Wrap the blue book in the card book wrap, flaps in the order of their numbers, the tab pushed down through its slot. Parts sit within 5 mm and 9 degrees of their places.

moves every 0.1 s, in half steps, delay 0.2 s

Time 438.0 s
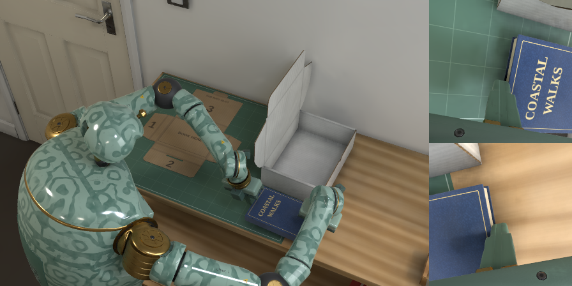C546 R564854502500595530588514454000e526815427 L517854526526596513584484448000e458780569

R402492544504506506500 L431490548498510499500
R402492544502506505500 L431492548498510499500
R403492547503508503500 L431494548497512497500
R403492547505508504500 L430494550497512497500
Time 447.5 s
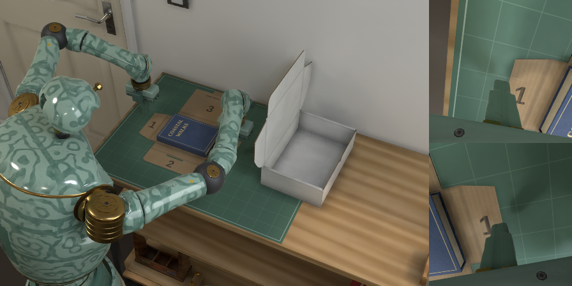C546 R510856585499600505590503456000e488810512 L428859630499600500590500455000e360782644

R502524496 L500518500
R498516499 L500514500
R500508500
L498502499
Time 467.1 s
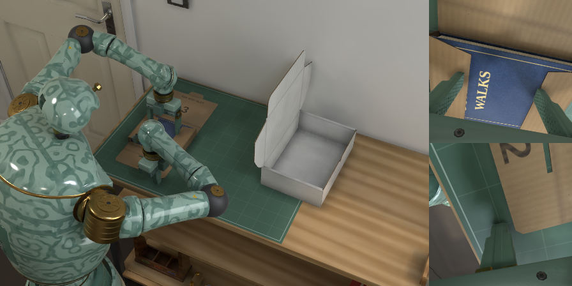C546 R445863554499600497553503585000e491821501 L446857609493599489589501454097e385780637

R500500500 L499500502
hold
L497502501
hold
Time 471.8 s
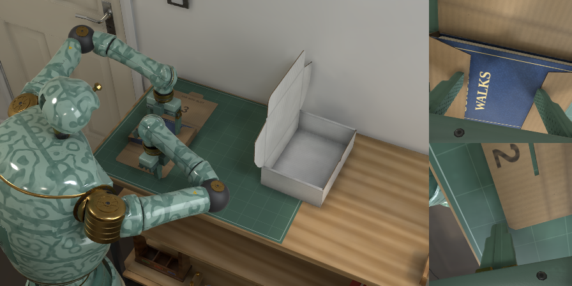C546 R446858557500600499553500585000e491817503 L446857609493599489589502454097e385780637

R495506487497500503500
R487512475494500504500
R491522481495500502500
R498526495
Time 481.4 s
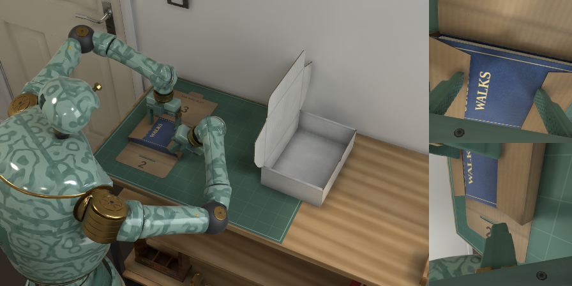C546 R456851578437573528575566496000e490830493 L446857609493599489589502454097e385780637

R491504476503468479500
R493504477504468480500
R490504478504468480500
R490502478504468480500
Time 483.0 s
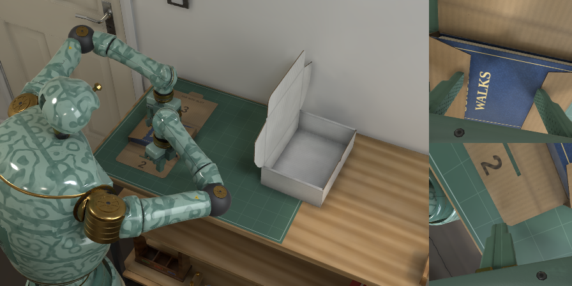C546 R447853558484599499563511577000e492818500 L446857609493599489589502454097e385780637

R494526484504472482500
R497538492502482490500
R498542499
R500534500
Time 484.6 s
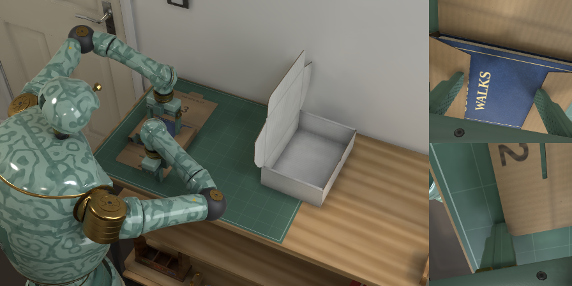C546 R447863557499600499544501590000e489825501 L446857609493599490589502454097e385780637

R502490505
R503488508
R503488508
R505486509
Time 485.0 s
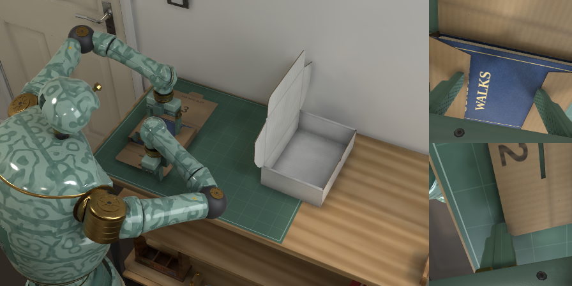C546 R447861557499600499544501590000e490823502 L446857609493599490589502454097e385780637

R504484511
R506486511
R505488513
R507486514
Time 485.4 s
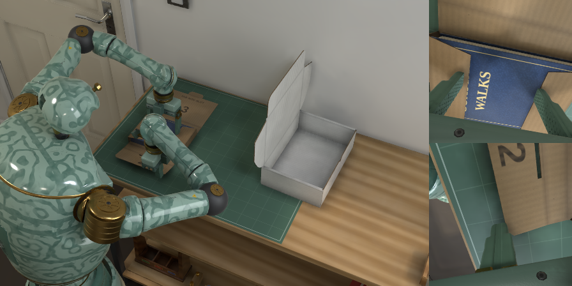C546 R447858557499600499544501590000e490821503 L446857609493599490589502454097e385780637

R508486517
R508488517
R510490517
R508496517
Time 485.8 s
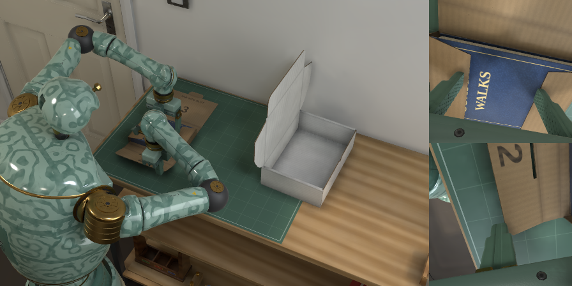C546 R447855558499600499544502590000e490818504 L446857609493599490589502454097e385780637

R507500514
hold
hold
R505498513506500496500
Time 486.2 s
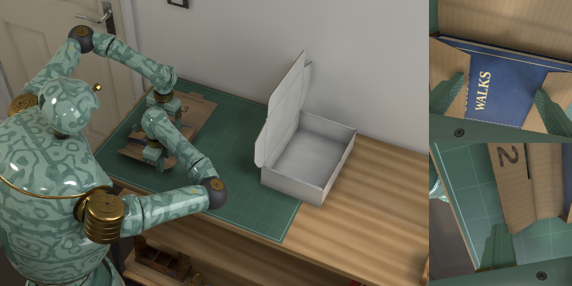C546 R448854559499600499544502590000e491817505 L446857609493599490589502455097e385780637

R508494517507502494500
R506496516506514496500e497504501
R504498515505524498500
R503500512507528499500
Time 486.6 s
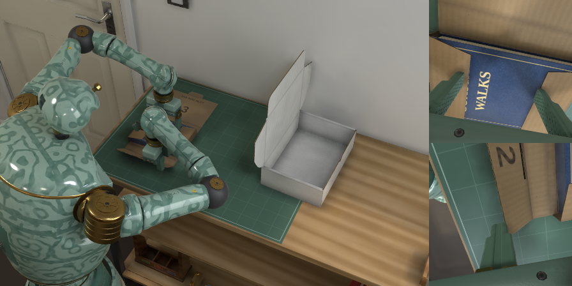C546 R448853561501600501546499589000e491816505 L446857609493599490589502455097e385780637

R503502512505530498500
R504502515504532500500
R506502516502532501500
R500498509501530503500
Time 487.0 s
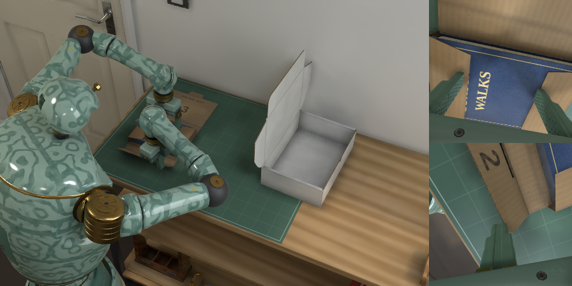C546 R449852562503600504563495577000e491814505 L446857609493599490589502455097e385780637

R499494506502530501500
R501496507502528501500e500492504
R501498507502528501500
R501498507501528503500
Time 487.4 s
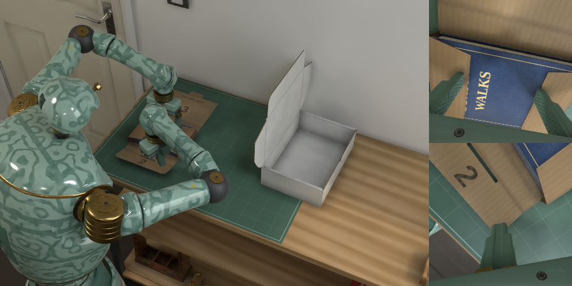C546 R449851564502600505577495563000e491811506 L446857609493599489589502455097e385780637

R500496509501528503500
R500502509504524502500
R503508512507520499500
R505510513509520500500
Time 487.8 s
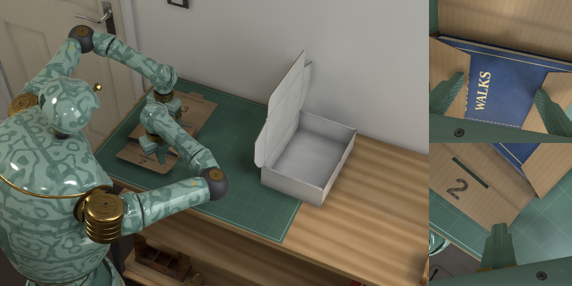C546 R449851565502600505589496545000e491809507 L446857609493599489589502455097e385780637

R503512512511520500500e499522493
R504516515514524504500e499534488
R506522520516528507500
R505528513517528516500
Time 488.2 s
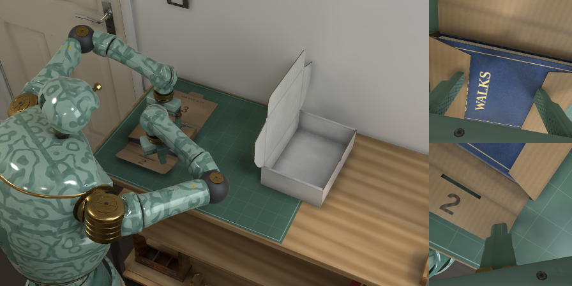C546 R450853568503599512596493528000e491811506 L446857609493599489589502455097e385780637

R502526505515524524500
R501510503511520529500
R502494505506520531500
R505486509502518534500
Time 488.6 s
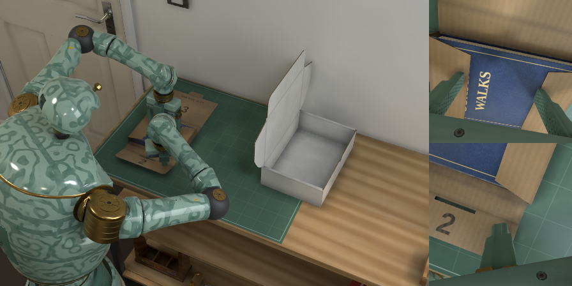C546 R451858570493597524600505509000e491822499 L446857609493599489589502455097e385780637

R507482514502518534500
R509482519500518535500
R510482522500518535500
R514484528500520535500
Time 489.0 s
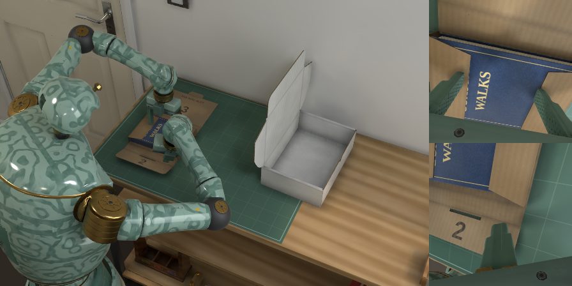C546 R452855573473592529595530495000e492826493 L446857609493599489589502455097e385780637

R517486531501518533500
R514490528501514527500
R512496523500512520500
R512498523499510517500e490516507
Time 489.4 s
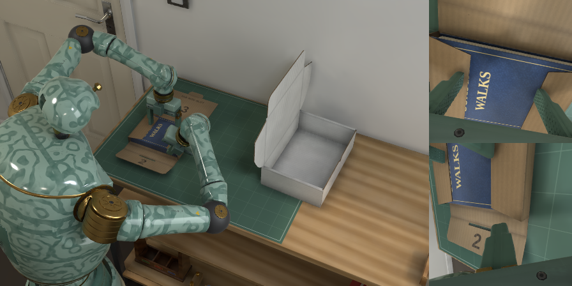C546 R455852578455583534583553483000e491828492 L446857609493599489589502455097e385780637

R512500523501510518500e488518508
R516504529503514523500
R520510535507518529500
R516514529508520532500
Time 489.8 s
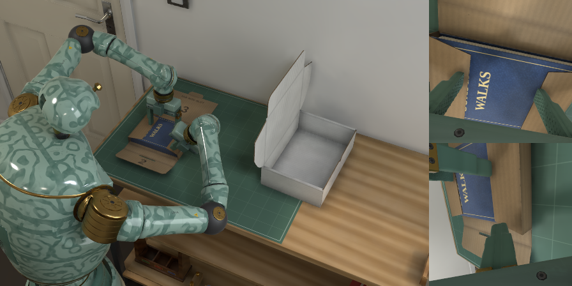C546 R458851583446575538573564477000e489831494 L446857609493599489589502455097e385780637

R512512518506520531500
R507510510498520525500
R503510503491518520500
R501506503493510510500
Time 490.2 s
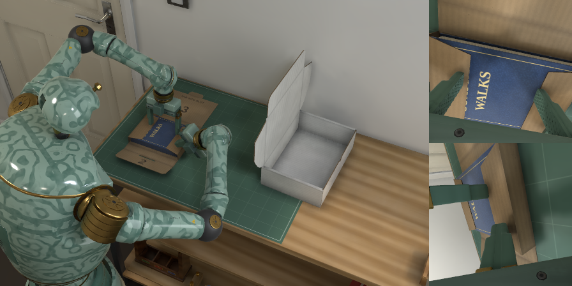C546 R461854588437560549553580470000e486838493 L446857609493599489589502455097e385780637

hold
hold
R494486480498498495500
R486470457497496488500
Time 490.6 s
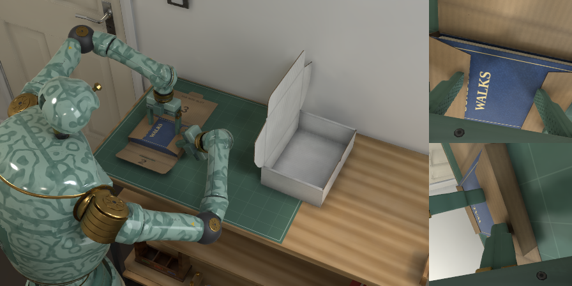C546 R461854589436557551545582465000e485840491 L446857609493599490589502455097e385780637

R475476438496492479500
R464492429494490473500
R459500425493488471500
R459500425494486469500
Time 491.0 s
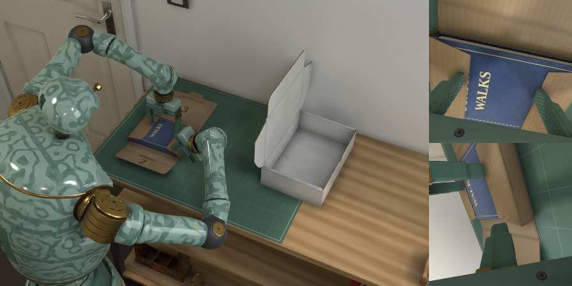C546 R457850579441565548555576464000e489837485 L446857609493599489589502455097e385780637

R459500425494486469500e516480470
R460506428493488471500
R460526443494490473500
R462546463496492481500
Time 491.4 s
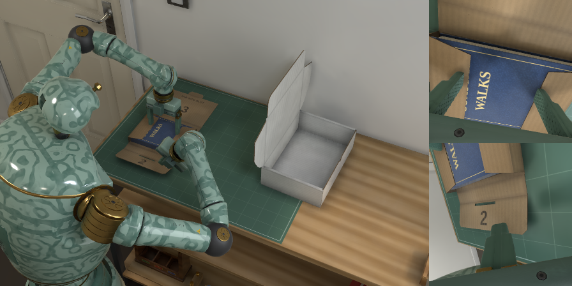C546 R448850563454579541573560467000e493833477 L446857609493599489589502455097e385780637

R469550486496494489500
R483542503
R497524516
R506510520
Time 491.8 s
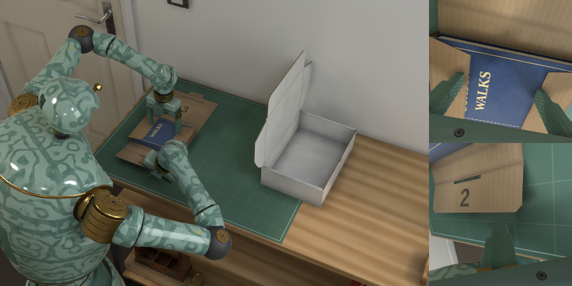C546 R441859556462585536581550469000e492834475 L446857609493599489589502455097e385780637

R509502519
R509498515
R507494510
R505490509
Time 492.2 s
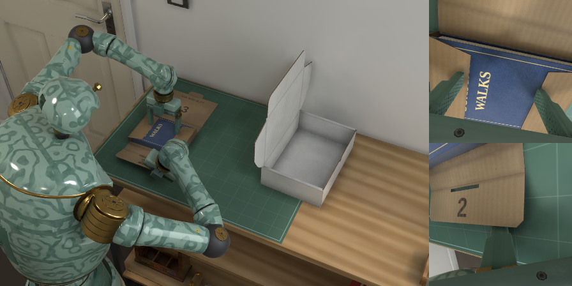C546 R442861560462585536581549469000e491836478 L446857609493599489589502455097e385780637

R507486510
R508484512
R509484515e501494513
R510484517
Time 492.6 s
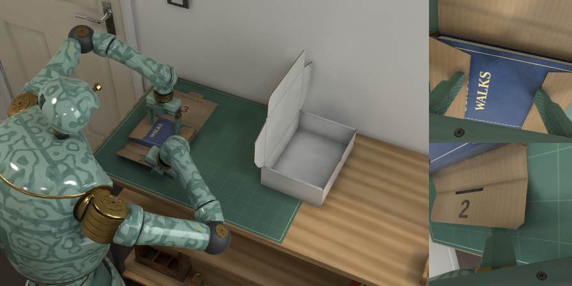C546 R442858561461585536581550469000e492834479 L446857609493599490589502455097e385780637

R507490514
hold
hold
hold
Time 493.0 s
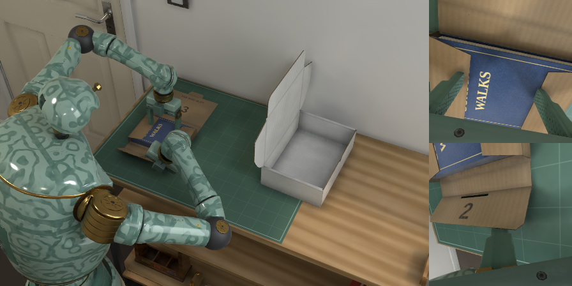C546 R443855563462585536581550469000e492832482 L446857609493599490589502455097e385780637

R506494511
R511488520
R514486524
R513490525
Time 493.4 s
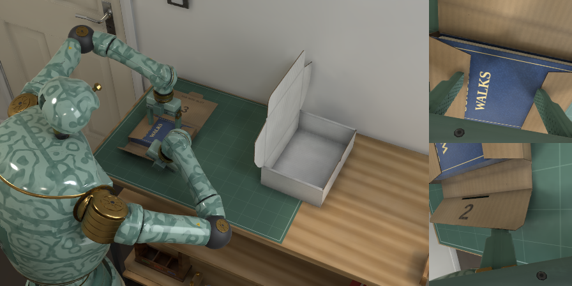C546 R444854565461585536581550469000e492832482 L446857609493599490589502455097e385780637

R514498524
R515504524
R516512523
R516520518501500498500
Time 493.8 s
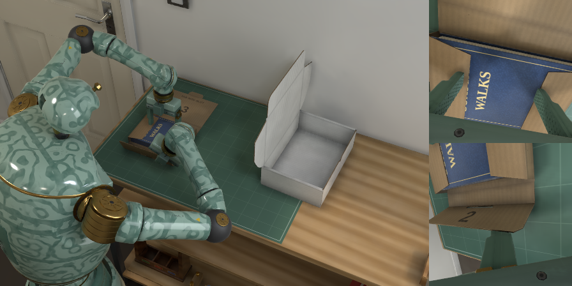C546 R446853569461585536581550469000e492830486 L446857609493599490589502455097e385780637

R513528510
R507528505503502499500
R505508502500502500500
R507492503497500503500
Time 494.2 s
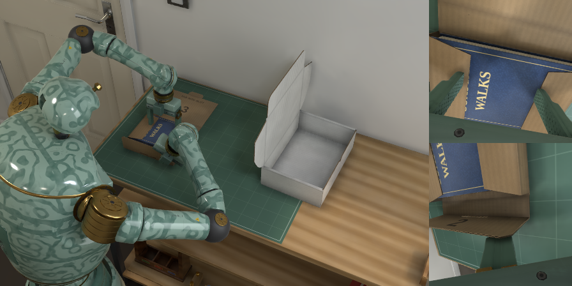C546 R449857572462585536582549470000e491832487 L446857609493599489589502455097e385780637

R511484509495502511500
R513482515498506519500
R515482520499508522500
R517482525499510522500
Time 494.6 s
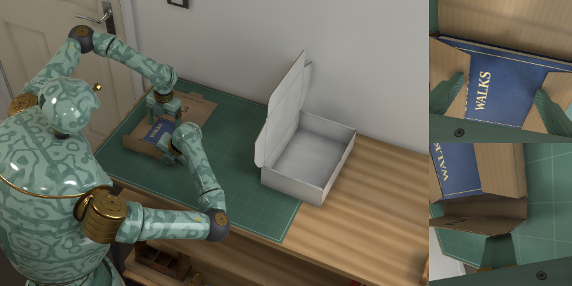C546 R450855572457584534578553468000e491831488 L446857609493599490589502455097e385780637

R519482530501510522500
R520486533504508521500e491512511
R523490537504510521500e486514516
R526494540504510519500e487512518
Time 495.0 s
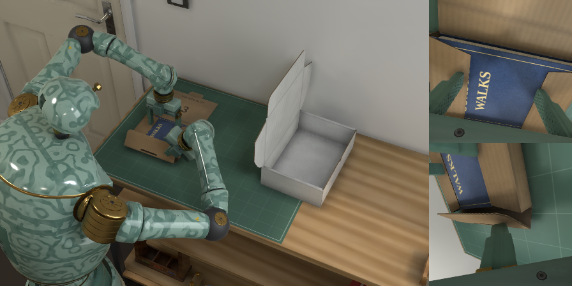C546 R453852577446576537566565463000e491831489 L446857609493599489589502455097e385780637

R526504540505510518500e486516516
R524512539510510517500
R519514530513512515500
R514514517511510514500
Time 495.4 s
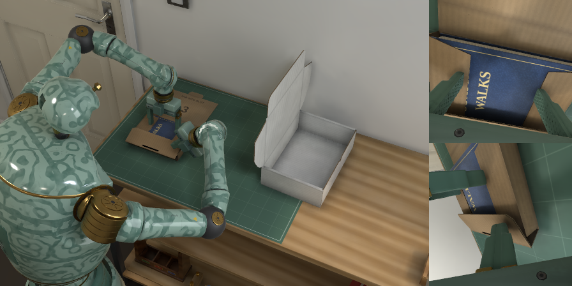C546 R458851585438565543553576462000e488834492 L446857609493599489589502455097e385780637

R508514508
R507516505502504501500
R505514504
hold
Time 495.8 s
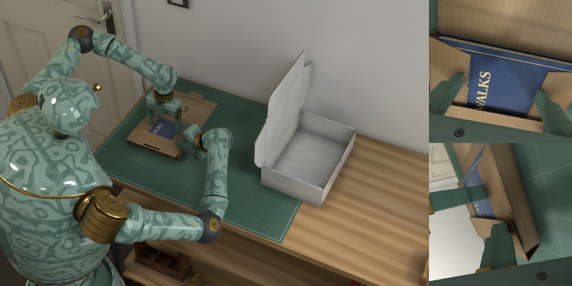C546 R460853588435557550545582465000e485839492 L446857609493599490589502455097e385780637

hold
L499488502498500499500
L510458511502498496500
L530454546507498494500
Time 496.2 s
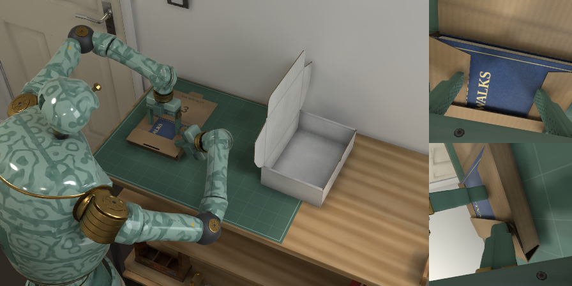C546 R460853588435556551544583466000e485840491 L446857609493599490589502455097e385780637

L542474578511500494500
L547492595511500494500
L549500601512500492500
L549504601514500493500
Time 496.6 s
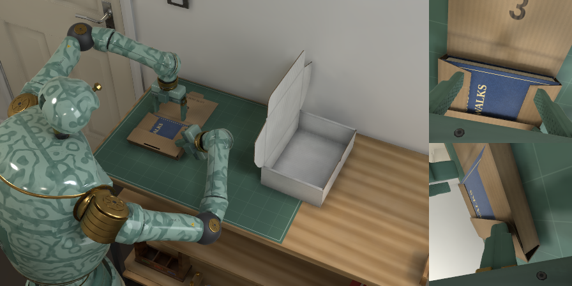C546 R461853589435556552544583466000e485840491 L453850621497600496589501455097e385777636

L550504603514500493500
L550504603514500493500
L548508600514500493500
L545524592513500495500
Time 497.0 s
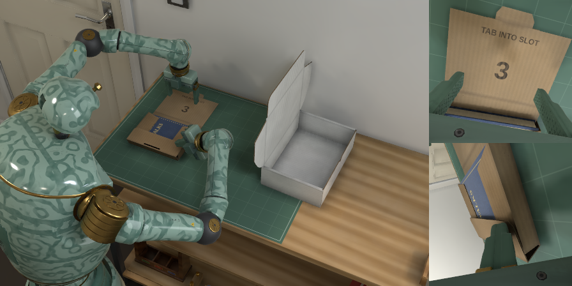C546 R461853589435556552544583466000e485840491 L463850642502600504590500455097e390782635

L538544576511500496500
L522552545508500497500
L508548517
L502528505
